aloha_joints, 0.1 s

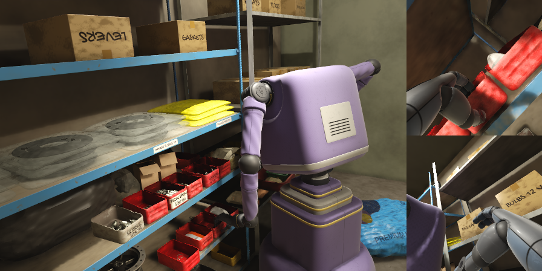R joints 36 105 -77 132 -147 -73 -109, 291 -272 572, -15 99 -6, 77 15 62, 83, tips 17 -11 104, 26 92 107, 7 92 107. L joints -11 28 -38 50 -103 -65 160, 212 436 41, 46 32 -83, -79 -28 -54, 24, tips 17 -20 106, 26 -59 107, 7 -59 107. Torso joints 162. Camera -979 1124 898, 85 -45 -26, -49 -87 -8
[-0.200, 0.480, -0.664, 0.878, -1.793, -1.135, 2.793, 0.29, 0.017, -0.020, 0.106, 0.026, -0.059, 0.107, 0.007, -0.059, 0.107, 0.627, 1.840, -1.352, 2.301, -2.573, -1.267, -1.895, 1.00, 0.017, -0.011, 0.104, 0.026, 0.092, 0.107, 0.007, 0.092, 0.107, 0.162]

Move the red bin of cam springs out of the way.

[-0.199, 0.480, -0.664, 0.877, -1.793, -1.135, 2.794, 0.17, 0.017, -0.025, 0.106, 0.026, -0.054, 0.107, 0.007, -0.054, 0.107, 0.627, 1.839, -1.352, 2.301, -2.573, -1.267, -1.896, 1.00, 0.017, -0.011, 0.104, 0.026, 0.092, 0.107, 0.007, 0.092, 0.107, 0.162]
